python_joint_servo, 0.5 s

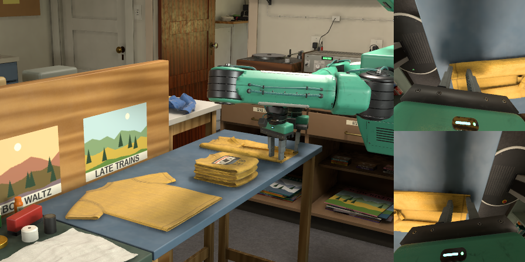R joints 81 32 -92 121 -101 83 163, 446 -61 24, 0 8 -100, -96 -27 -2, 32. L joints 94 30 -106 121 84 -71 -14, 445 55 26, 1 -9 -100, 96 -27 4, 34. Torso joints 493. Base. Camera -327 1707 579, 54 -80 -25, -83 -56 1
right.servo_j([1.410, 0.565, -1.609, 2.107, -1.755, 1.454, 2.844])
right.gripper.move(0.032)
left.servo_j([1.636, 0.524, -1.852, 2.112, 1.472, -1.238, -0.247])
left.gripper.move(0.034)
torso.move(0.493)
base.move(0.000, 0.000, 0.000)

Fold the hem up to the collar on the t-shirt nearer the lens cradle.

right.servo_j([1.398, 0.562, -1.617, 2.100, -1.769, 1.446, 2.842])
left.servo_j([1.624, 0.519, -1.859, 2.108, 1.456, -1.232, -0.243])
